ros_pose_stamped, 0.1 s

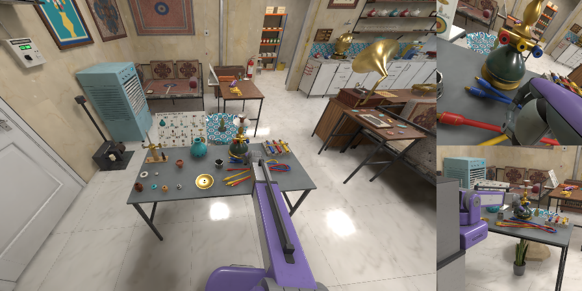R 760 28 76, 4 21 -98, 98 -22 0, 0, tips 18 42 103, 20 51 101, 7 32 71, -8 29 64, -18 31 57. Base. Camera 41 175 858, 76 4 -65, 5 -100 0
pose: {position: {x: 0.7604, y: 0.0280, z: 0.0762}, orientation: {x: -0.776, y: -0.622, z: -0.084, w: 0.070}}
gripper: {position: 0.0000}
thumb: {thumb_x: 0.0184, thumb_y: 0.0423, thumb_z: 0.1027}
index: {index_x: 0.0201, index_y: 0.0509, index_z: 0.1013}
middle: {middle_x: 0.0070, middle_y: 0.0322, middle_z: 0.0711}
ring: {ring_x: -0.0078, ring_y: 0.0287, ring_z: 0.0640}
little: {little_x: -0.0177, little_y: 0.0309, little_z: 0.0568}
base: {forward: 0.0000, left: 0.0000, turn_left: 0.000}

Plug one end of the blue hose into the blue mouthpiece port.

pose: {position: {x: 0.7558, y: 0.0624, z: 0.0538}, orientation: {x: -0.721, y: -0.686, z: -0.064, w: 0.066}}
thumb: {thumb_x: 0.0174, thumb_y: 0.0398, thumb_z: 0.1037}
index: {index_x: 0.0192, index_y: 0.0560, index_z: 0.1033}
middle: {middle_x: 0.0065, middle_y: 0.0348, middle_z: 0.0826}
ring: {ring_x: -0.0089, ring_y: 0.0307, ring_z: 0.0747}
little: {little_x: -0.0174, little_y: 0.0315, little_z: 0.0660}
base: {forward: 0.0000, left: 0.0001, turn_left: 0.000}
